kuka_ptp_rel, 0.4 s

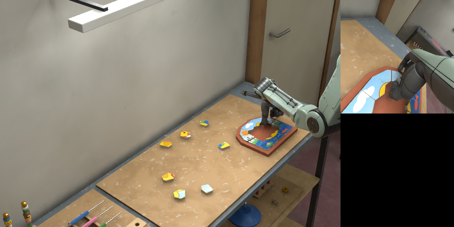R joints 22 11 78 -34 -73 67, 540 -288 31, 0 0 -100, 12 -99 0, 25, tips 22 26 129, 22 87 131, 8 52 87, -13 48 78. Torso joints 778. Base. Camera -359 1302 1227, 58 -61 -54, -74 -68 -2

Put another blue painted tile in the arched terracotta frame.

PTP_REL {A1 0.01, A2 -0.12, A3 1.33, A4 0.20, A5 -1.00, A6 -0.70}
GRIP(24.9)
SET_ring({ring_x 0.0, ring_y 0.0, ring_z 1.2})
